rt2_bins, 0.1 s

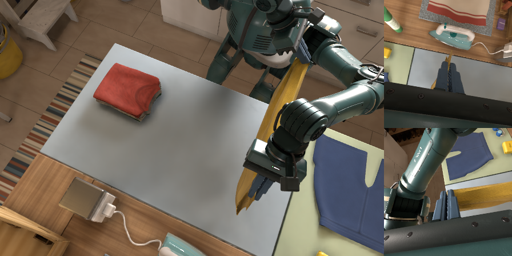R 235 225 378, -20 66 -72, 96 28 -1, 2. L 611 333 371, 51 13 -85, 27 -96 2, 4. Base. Camera 780 275 978, -30 -23 -93, -65 76 2

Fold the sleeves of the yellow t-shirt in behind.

0 127 133 128 130 127 128 255 126 132 129 128 128 128 248 128 128 128
